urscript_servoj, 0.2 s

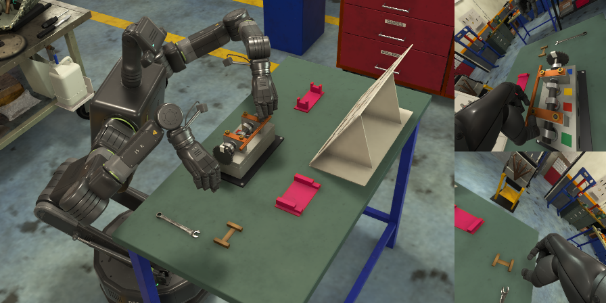R joints 155 72 -103 118 86 -105 68, 424 -368 1052, 0 0 -100, 87 -49 0, 10, tips 15 29 125, 15 65 126, 6 44 74, -10 40 66, -21 39 59. L joints 120 34 -84 99 109 -67 -2, 487 21 986, 0 0 -100, -33 94 0, 12, tips 18 -28 106, 17 -66 108, 7 -43 74, -10 -40 66, -22 -39 60. Torso joints 151. Camera 797 -1372 2119, -22 71 -67, 97 23 -7
servoj([2.7127, 1.2649, -1.7915, 2.0641, 1.4982, -1.8304, 1.1819]) # right
rq_move(228) # right
set_thumb([0.015, 0.029, 0.125]) # right
set_index([0.015, 0.065, 0.126]) # right
set_middle([0.006, 0.044, 0.074]) # right
set_ring([-0.010, 0.040, 0.066]) # right
set_little([-0.021, 0.039, 0.059]) # right
servoj([2.0963, 0.5928, -1.4596, 1.7328, 1.9062, -1.1615, -0.0412]) # left
rq_move(224) # left
set_thumb([0.018, -0.028, 0.106]) # left
set_index([0.017, -0.066, 0.108]) # left
set_middle([0.007, -0.043, 0.074]) # left
set_ring([-0.010, -0.040, 0.066]) # left
set_little([-0.022, -0.039, 0.060]) # left
set_torso([0.151])

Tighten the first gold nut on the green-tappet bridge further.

servoj([2.7147, 1.2643, -1.7902, 2.0634, 1.4995, -1.8322, 1.1815]) # right
set_thumb([0.015, 0.028, 0.124]) # right
set_index([0.015, 0.065, 0.125]) # right
set_ring([-0.010, 0.040, 0.065]) # right
set_little([-0.021, 0.040, 0.059]) # right
servoj([2.1022, 0.5972, -1.4805, 1.7361, 1.9229, -1.1454, -0.0675]) # left
rq_move(223) # left
set_thumb([0.018, -0.027, 0.107]) # left
set_little([-0.021, -0.039, 0.060]) # left
